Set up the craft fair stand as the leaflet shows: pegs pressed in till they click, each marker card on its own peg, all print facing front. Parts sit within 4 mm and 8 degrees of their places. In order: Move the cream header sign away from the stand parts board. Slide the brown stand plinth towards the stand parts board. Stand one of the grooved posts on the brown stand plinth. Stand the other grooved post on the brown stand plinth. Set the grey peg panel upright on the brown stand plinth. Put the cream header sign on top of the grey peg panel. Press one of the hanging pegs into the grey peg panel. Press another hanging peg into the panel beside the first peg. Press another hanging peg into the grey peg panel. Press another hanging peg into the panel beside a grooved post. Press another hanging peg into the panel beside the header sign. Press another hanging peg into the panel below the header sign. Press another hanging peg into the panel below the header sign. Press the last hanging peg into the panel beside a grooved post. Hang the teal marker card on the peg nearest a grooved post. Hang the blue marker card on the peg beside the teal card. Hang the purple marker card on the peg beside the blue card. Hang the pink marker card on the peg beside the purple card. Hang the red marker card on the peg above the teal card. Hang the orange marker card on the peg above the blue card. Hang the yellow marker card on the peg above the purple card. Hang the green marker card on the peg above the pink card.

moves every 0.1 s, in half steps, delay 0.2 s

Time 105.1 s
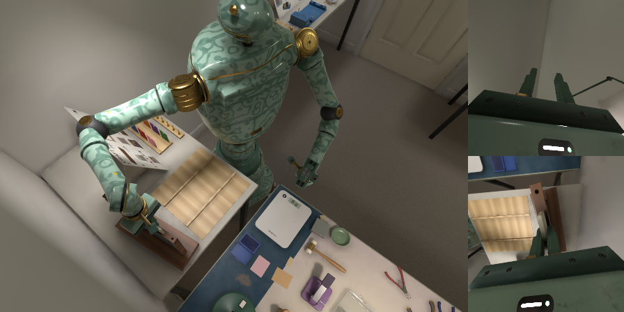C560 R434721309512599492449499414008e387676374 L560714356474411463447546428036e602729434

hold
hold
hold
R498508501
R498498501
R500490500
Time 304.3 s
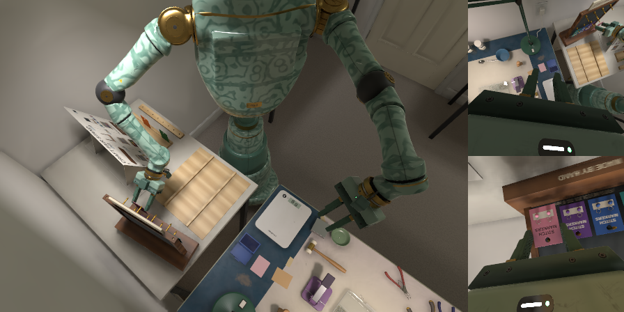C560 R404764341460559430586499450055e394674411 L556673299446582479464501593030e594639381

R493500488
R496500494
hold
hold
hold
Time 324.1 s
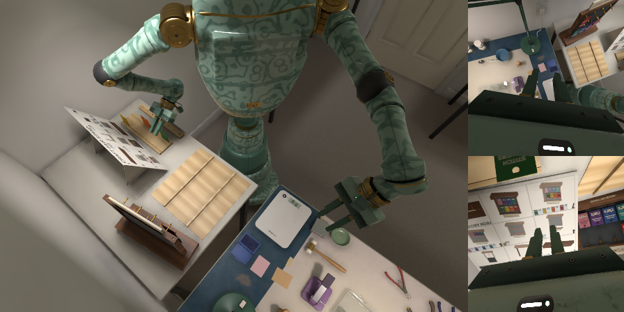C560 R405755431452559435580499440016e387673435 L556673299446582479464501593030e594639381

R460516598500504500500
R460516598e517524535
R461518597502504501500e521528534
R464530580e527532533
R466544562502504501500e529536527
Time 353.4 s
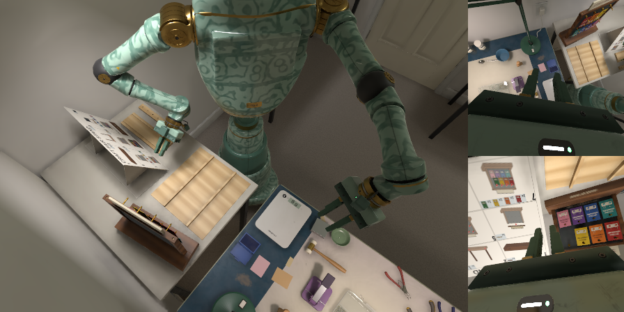C560 R419750400454559433582499443016e387674438 L556673299446582479464500593030e594639381

R497522605501504503500e515522538
R497522605501506503500
R497524605500506500500
R495532595500504500500
R492544578500504500500
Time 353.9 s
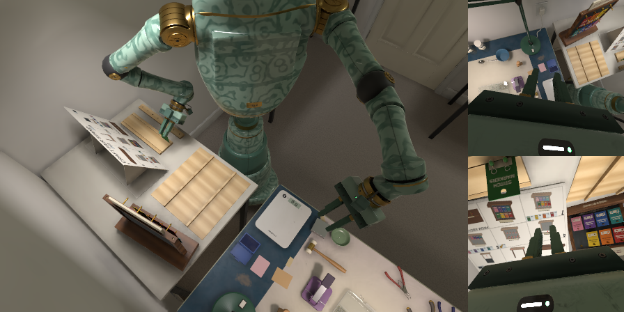C560 R418757431450558436579500439016e391679450 L556673299446582479464500593030e594639381

R492548549
R491540518
R494528499
R495518496
R499510497
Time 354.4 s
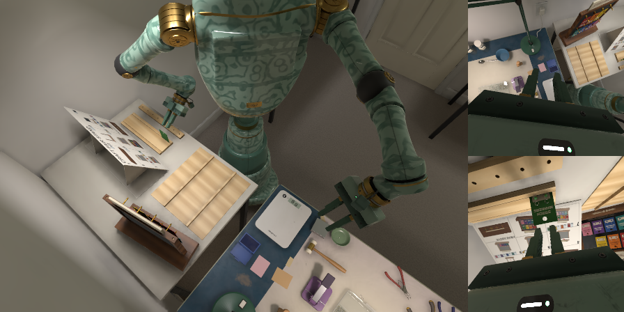C560 R416768442449558436578500437016e396685455 L556673299446582479464501593030e594639381

R500506500
hold
R500500500
hold
hold
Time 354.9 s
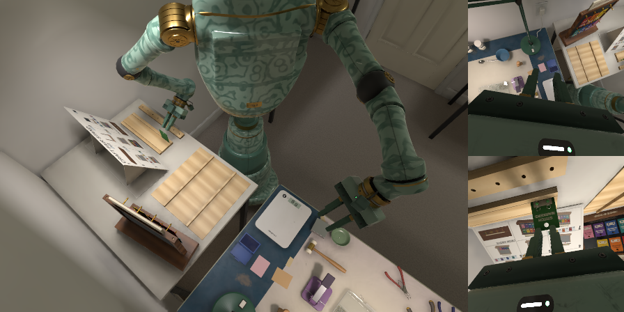C560 R416770442449559437578500437016e397686455 L556673299446582479464501593030e594639381

hold
R500500500500500500540
R500500500500500500540
R500500500500500500533
hold
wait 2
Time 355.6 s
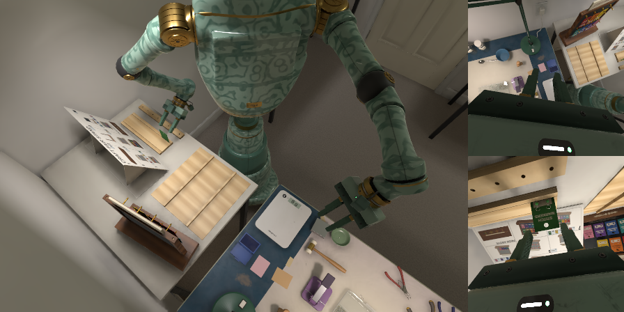C560 R416770442449559437578500437064e397686455 L556673299446582479464501593030e594639381

R498506499
R497518496
R497526492498502499500
R494528490
R493524488e509510486
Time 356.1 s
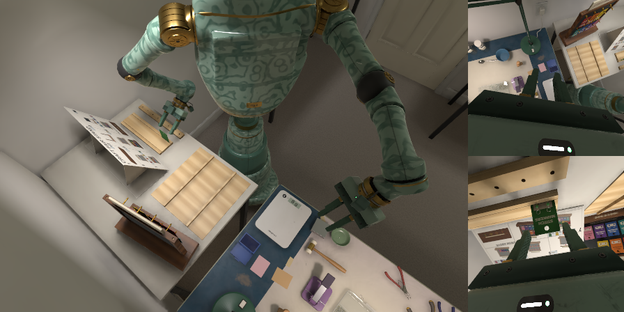C560 R415774441449558437577499437064e398688454 L556673299446582479464501593030e594639381

R490516489e503506484
R491510491
R495504496
hold
hold
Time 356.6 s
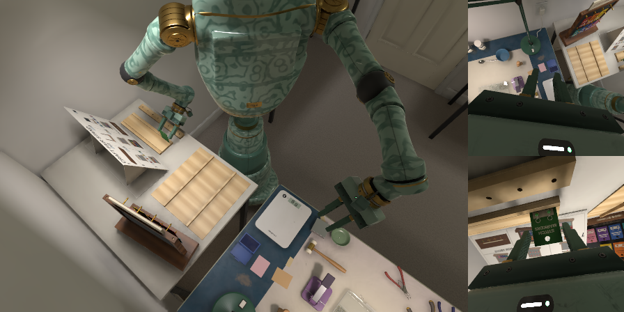C560 R414777438449558437577499437064e400689452 L556673299446582479464501593030e594639381

hold
R500500500500500500497
R500500500500500500496
hold
R499500502500500500497
hold
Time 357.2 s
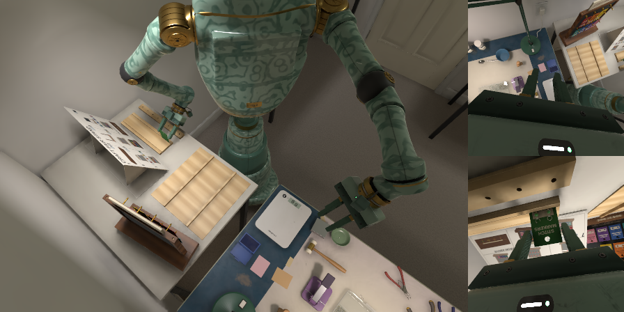C560 R414777438449558437577499437060e400689452 L556673299446582479464501593030e594639381

R500498500500500500497
hold
R500500500
hold
hold
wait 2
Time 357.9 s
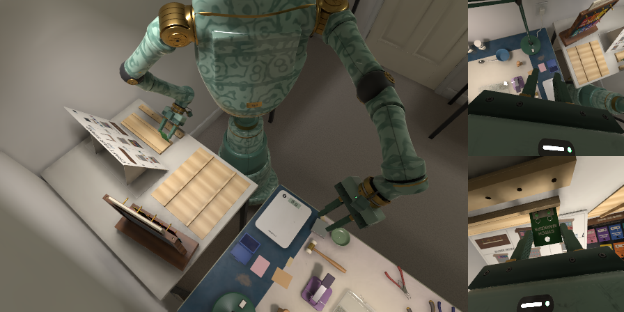C560 R413777438449558437577499437055e400689452 L556673299446582479464501593030e594639381

R502490501
R502476501
R501454503
R504432506
R506414507502498501500
R507404503
R511412481504502502500
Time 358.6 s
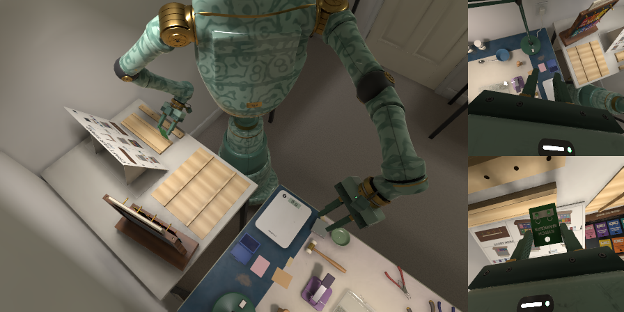C560 R414766439449559437577499437055e392681452 L556673299446582479464501593030e594639381

R515432450505504503500
R519454423508506502500
R521470408511508501500
R522480402511508501500
R521482404510508502500e504510453
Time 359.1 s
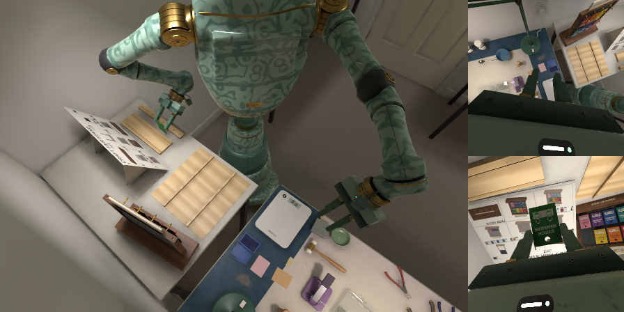C560 R418747427447563443575504434055e386673446 L556673299446582479464501593030e594639381

R519482403508506502500
R518484402509504500500
R513486402507502499500
R505486401
R498486397501496498500
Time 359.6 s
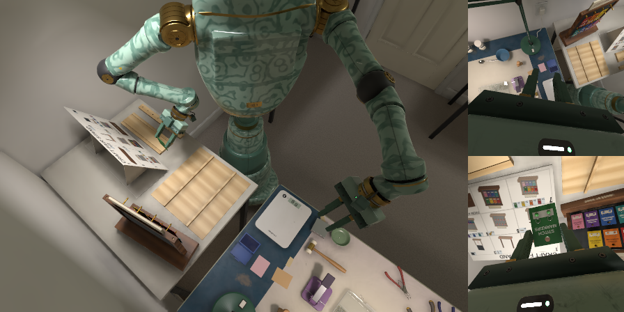C560 R423743401443567453571511431055e388676434 L556673299446582479464501593030e594639381

R489488397498492499500
R477492399492488498500
R467494401486482496500
R459496405484478497500
R453498407482476496500
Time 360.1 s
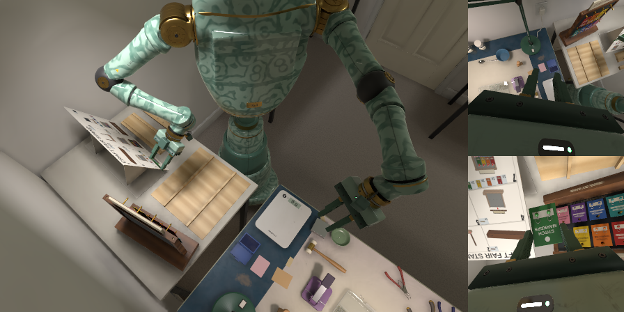C560 R420740373447566447576509435055e387672427 L556673299446582479464501593030e594639381

R453500412482478496500
R456506420486482496500
R464508436492488498500
R475508459
R485506475
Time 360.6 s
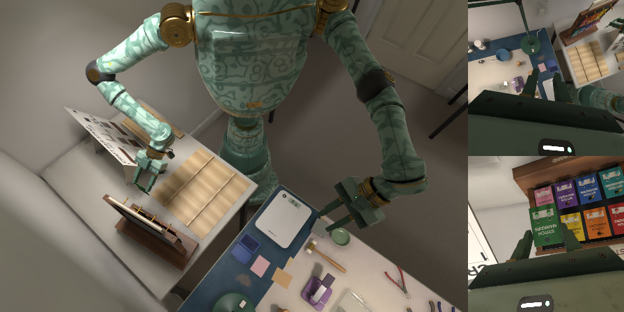C560 R407741347460559430586499450055e385667426 L556673299446582479464501593030e594639381

R491504487
R496502494
R499502497
R498500499
hold
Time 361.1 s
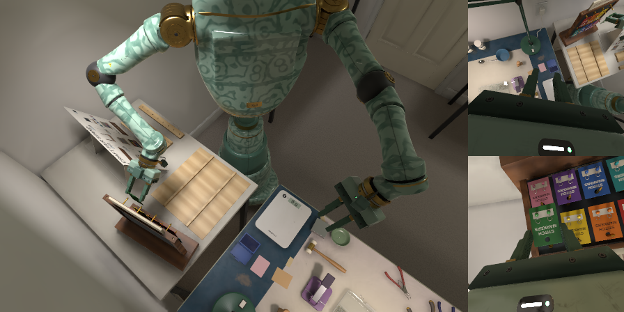C560 R405742343461559429587499451055e386668425 L556673299446582479464501593030e594639381

R499500502
hold
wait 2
R500486500
R497474496499502502500
R495476491
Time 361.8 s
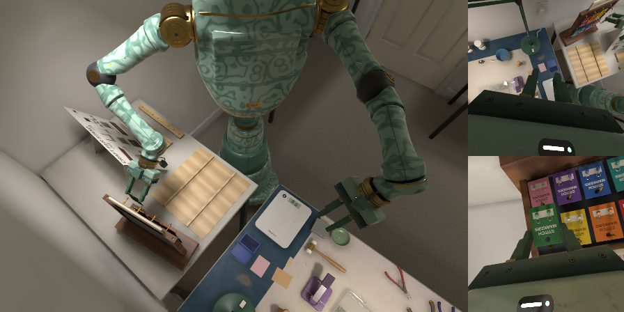C560 R405743343461559429587499451055e385667425 L556673299446582479464501593030e594639381

R494486488499502502500
R492492485
R492496485
R492500485
R493502488
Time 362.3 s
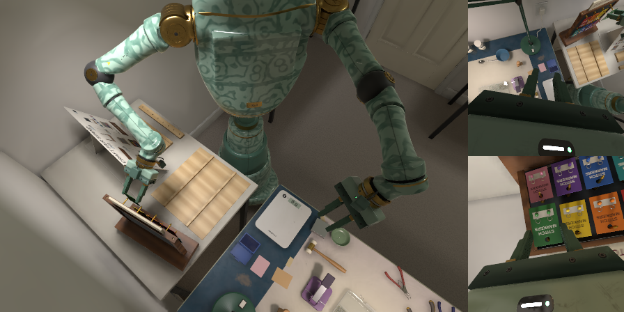C560 R403738340459558430586500449055e385666424 L556673299446582479464501593030e594639381

hold
hold
R500498500
hold
hold
hold
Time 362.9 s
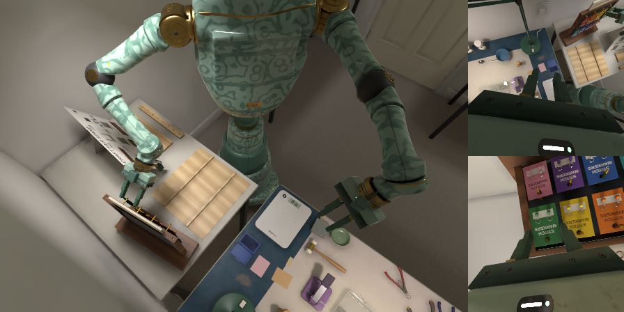C560 R402738338459558430586500449055e385666423 L556673299446582479464501593030e594639381

R499500502500500500506
hold
hold
hold
hold
hold
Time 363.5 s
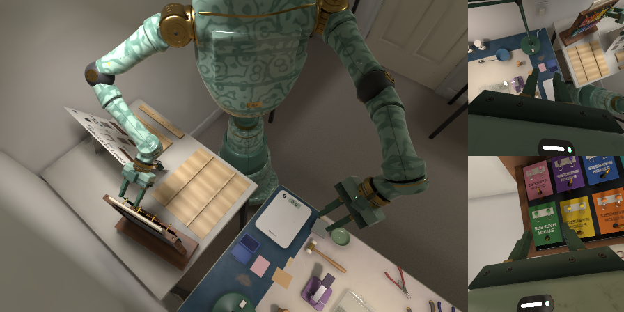C560 R402739338459558430586500449061e385666423 L556673299446582479464501593030e594639381

R506496507
R513490519501498498500
R511488523502498496500
R505492513
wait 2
R500500500
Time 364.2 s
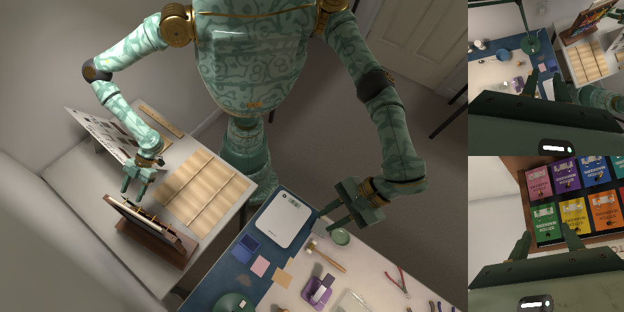C560 R404737342460559430587499450061e384664424 L556673299446582479464501593030e594639381

R500500500500500500460
R501500503500500500460
R502498501500500500473
R500498500
hold
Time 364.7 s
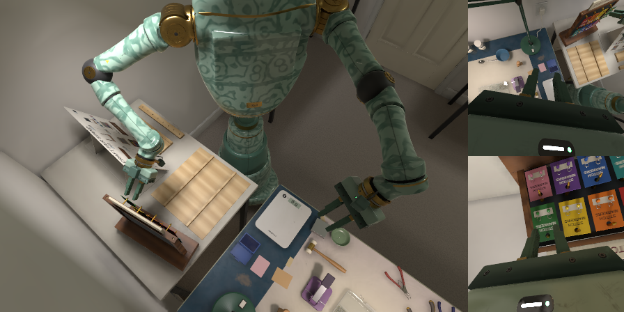C560 R404737341460559430587499450017e384664424 L556673299446582479464501593030e594639381

hold
R497500496
R494500490
R493498488
R493498488
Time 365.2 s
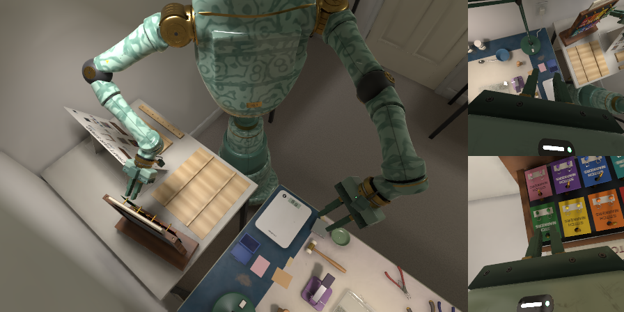C560 R403737340460559430587499450017e384664424 L556673299446582479464501593030e594639381

R494500490
R495500491
R496498494
R497498496
R506498512
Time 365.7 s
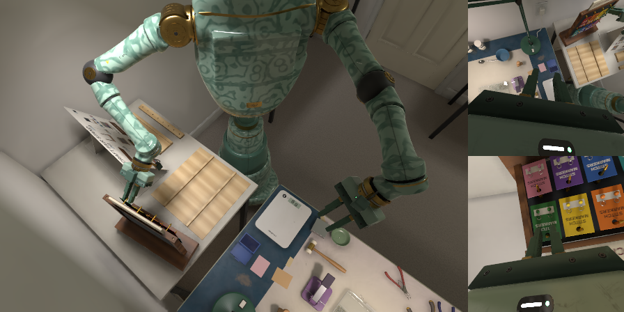C560 R402737337460559430587499450017e384664423 L556673299446582479464501593030e594639381

R519500531
R524500542
R522500542
R517498530
hold
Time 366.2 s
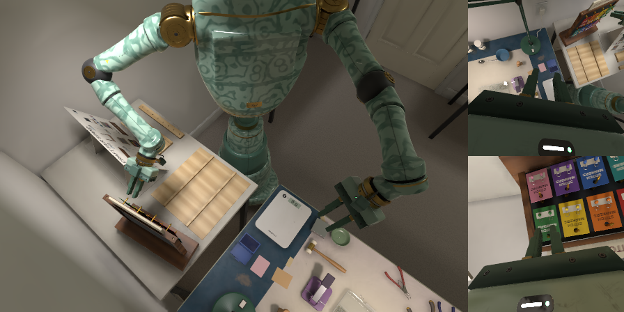C560 R406737345460559430587499450017e383663425 L556673299446582479464501593030e594639381

hold
hold
hold
hold
R526494501500500500540
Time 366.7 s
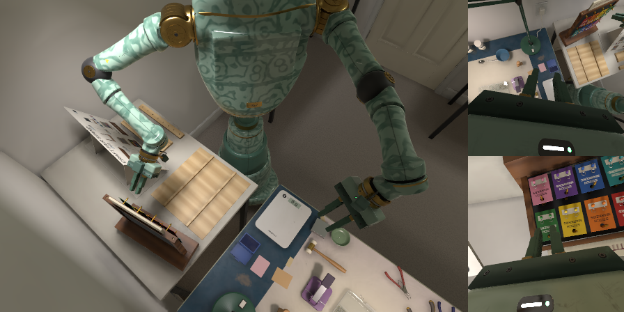C560 R407737346460559430587499450017e383663425 L556673299446582479464501593030e594639381

R553486501500500500540
R569480499500500500540
R576480498500500500540
R579480497500500500539
R572480498
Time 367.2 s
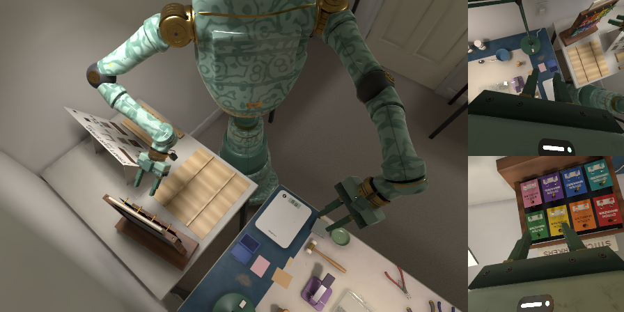C560 R422733346460559430587499450100e387670423 L556673299446582479464501593030e594639381

R554484499
R536490499
R520494500
R511496501
R507498499
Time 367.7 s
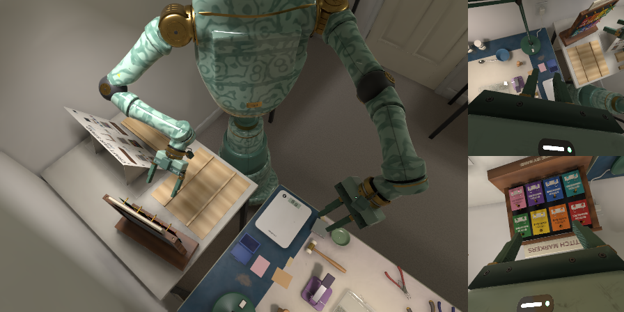C560 R433730346460559430586499450100e393678419 L556673299446582479464501593030e594639381

hold
hold
hold
hold
hold
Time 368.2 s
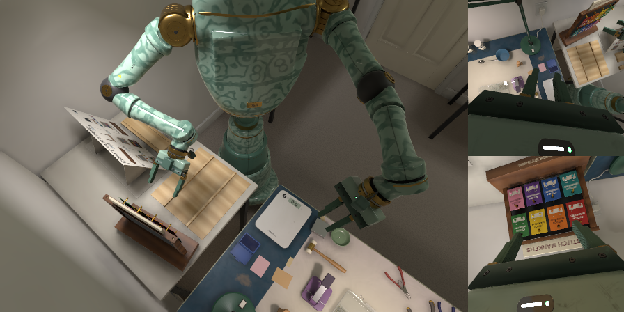C560 R434729346460559430586499450100e394678419 L556673299446582479464501593030e594639381

hold
hold
hold
hold
hold
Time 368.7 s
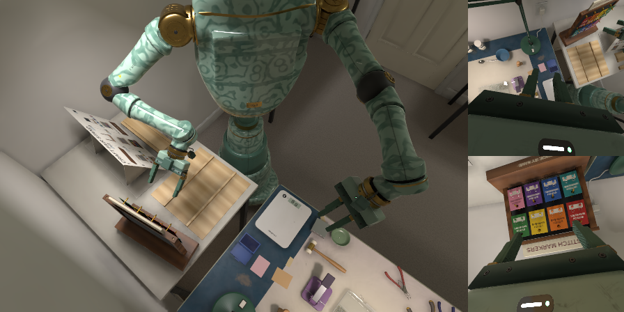C560 R434729346460559430586499450100e394678419 L556673299446582479464501593030e594639381

done
